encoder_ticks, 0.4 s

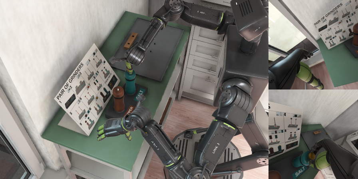R joints 104 -1 -110 76 85 -103 140, 513 -25 996, -1 -1 -100, 38 -93 1, 20, tips 15 29 124, 24 64 125, 6 64 125, -10 43 56, -22 42 51. L joints 32 59 -9 114 56 -90 25, 475 369 1024, 0 0 -100, -100 0 0, 96, tips 15 12 123, 21 -106 124, 4 -106 125, -13 -107 122, -28 -104 102. Torso joints 437. Base. Camera 260 935 2085, 15 -60 -78, -97 -23 0
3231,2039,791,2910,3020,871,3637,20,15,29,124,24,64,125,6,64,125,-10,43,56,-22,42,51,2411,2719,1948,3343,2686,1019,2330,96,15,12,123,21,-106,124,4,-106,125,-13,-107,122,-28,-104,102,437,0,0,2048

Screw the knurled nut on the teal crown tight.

3273,2144,780,3114,2883,1036,3409,31,15,24,124,24,70,125,6,70,125,-10,43,55,-21,41,52,2413,2719,1947,3343,2686,1018,2330,96,15,12,123,21,-106,124,4,-106,125,-13,-107,122,-28,-104,102,436,0,0,2048
